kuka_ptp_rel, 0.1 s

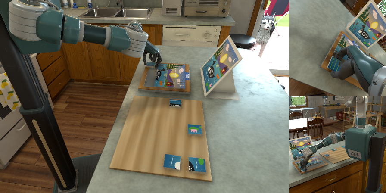R joints 71 -5 -95 78 39 -94 106, 520 175 964, -6 1 -100, 93 -35 -6, 48, tips 15 12 124, 24 75 125, 7 75 126, -10 43 56, -22 42 52. Torso joints 822. Base. Camera 287 -835 1472, 15 80 -58, 98 -20 -2

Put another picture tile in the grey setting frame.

PTP_REL {A1 -0.74, A2 -0.37, A3 -0.38, A4 0.54, A5 -3.20, A6 -1.63, A7 0.49}
GRIP(52.1)
SET_index({index_x 0.0, index_y 1.2, index_z 0.0})
SET_middle({middle_x 0.0, middle_y 1.2, middle_z 0.0})
